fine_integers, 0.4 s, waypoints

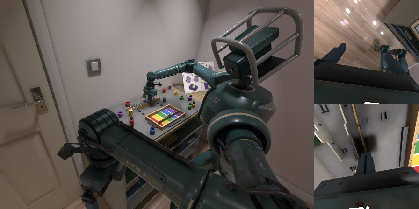R 524 -359 52, 0 0 -100, -88 48 0, 2. L 375 450 245, 0 0 -100, 0 -100 0, 110. Base. Camera 221 643 650, 20 -84 -51, -96 -28 8
52446,-35869,5177,16058,-26985,2,210,37528,45021,24534,-31414,-4,3,11000,0,0,0

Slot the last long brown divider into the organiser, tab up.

51101,-34881,11221,16042,-26986,-26,10,37513,45036,24559,-31415,-5,-3,11000,-2,1,1
